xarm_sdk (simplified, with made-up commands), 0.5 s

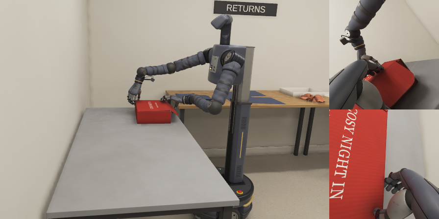R 656 -133 91, -3 -35 -94, 57 77 -31, 49, tips 15 15 124, 21 79 125, 4 79 125, -13 79 121, -28 81 109. L 425 -104 59, 59 -33 -74, -65 36 -67, 96, tips 15 11 122, 21 -106 124, 4 -107 125, -12 -107 121, -28 -103 103. Base. Camera 882 1978 586, -20 -95 -25, -98 20 3
right.set_servo_cartesian([656.4, -133.0, 90.5, -161.9, 9.9, 146.8])
right.set_gripper_position(433)
right.move_thumb(14.6, 15.1, 124.3)
right.move_index(21.3, 79.2, 125.3)
right.move_middle(4.0, 78.7, 125.4)
right.move_ring(-12.8, 78.5, 121.3)
right.move_little(-28.1, 81.2, 109.4)
left.set_servo_cartesian([425.1, -103.7, 59.5, -137.9, -0.1, -118.9])
left.set_gripper_position(850)
left.move_thumb(15.5, 11.5, 122.4)
left.move_index(20.9, -105.9, 124.1)
left.move_middle(3.9, -107.0, 125.0)
left.move_ring(-12.5, -107.1, 121.4)
left.move_little(-28.1, -103.2, 102.9)
base.move(0.0, 0.0, 0.0)

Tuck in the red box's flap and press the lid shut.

right.set_servo_cartesian([655.5, -131.6, 91.5, -159.0, 9.4, 147.8])
right.set_gripper_position(409)
right.move_thumb(14.7, 15.0, 124.4)
right.move_index(21.2, 73.9, 124.6)
right.move_middle(4.0, 78.8, 125.4)
right.move_ring(-12.7, 78.4, 121.3)
right.move_little(-27.9, 80.7, 109.2)
left.set_servo_cartesian([441.6, -104.3, 85.8, -137.9, 0.0, -118.8])
left.move_thumb(13.0, 7.9, 122.6)
left.move_index(21.7, -105.3, 124.3)
left.move_middle(3.9, -105.2, 125.3)
left.move_ring(-12.5, -106.6, 121.3)
left.move_little(-28.3, -104.9, 102.7)
